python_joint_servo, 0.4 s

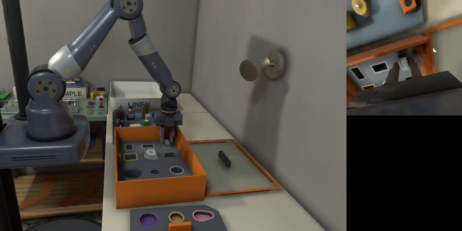R joints -8 49 94 -1 37 -81, 487 62 56, 0 -1 -100, 100 0 0, 30. Torso joints 503. Base. Camera 269 -869 533, 23 90 -36, 97 -22 7
arm.servo_j([-0.146, 0.860, 1.647, -0.011, 0.639, -1.413])
arm.gripper.move(0.030)
torso.move(0.503)
base.move(0.000, 0.000, 0.000)

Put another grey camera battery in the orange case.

arm.servo_j([-0.235, 0.730, 1.638, 0.002, 0.776, -1.343])
